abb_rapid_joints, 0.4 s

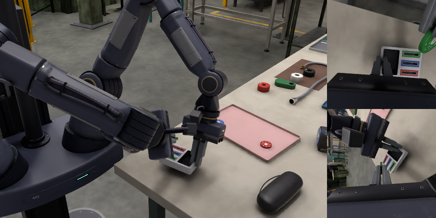R joints -39 52 -2 79 44 60 143, 372 240 137, -39 69 -62, 62 -30 -73, 4. L joints 22 15 -3 112 3 46 81, 396 312 42, 12 -32 -94, -94 -34 -1, 5. Torso joints 440. Camera 926 -205 638, -69 52 -50, 61 80 0
T_ROB_R: MoveAbsJ [-39.2,52.3,-2.5,79.4,44.4,60.2,142.8], vmax, fine, tool0;
T_ROB_R: g_MoveTo 3.9;
T_ROB_L: MoveAbsJ [22.3,15.2,-2.8,111.7,3.4,46.2,81.4], vmax, fine, tool0;
T_ROB_L: g_MoveTo 5.2;
Set_torso [440.2];

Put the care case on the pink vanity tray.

T_ROB_R: MoveAbsJ [-46.2,50.7,-7.0,77.8,35.8,57.6,144.2], vmax, fine, tool0;
T_ROB_R: g_MoveTo 0.3;
T_ROB_L: MoveAbsJ [21.2,11.2,-5.5,111.8,4.3,45.5,92.5], vmax, fine, tool0;
T_ROB_L: g_MoveTo 0.0;
